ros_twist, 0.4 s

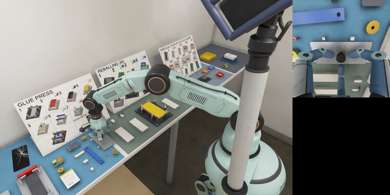R 577 295 24, 0 0 -100, 80 -60 0, 40, tips 0 -28 133, 24 14 133, -24 14 133. Base. Camera -95 710 839, 51 -62 -59, -78 -63 -1

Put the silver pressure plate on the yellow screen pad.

twist: {linear: {x: 0.000, y: 0.000, z: -0.017}, angular: {x: 0.00, y: 0.00, z: 0.00}}
gripper: {position: 0.033}
thumb: {thumb_x: 0.000, thumb_y: 0.014, thumb_z: 0.000}
index: {index_x: -0.009, index_y: -0.005, index_z: 0.000}
middle: {middle_x: 0.012, middle_y: -0.007, middle_z: 0.000}
cmd_vel: {linear: {x: 0.000, y: 0.000}, angular: {z: 0.000}}
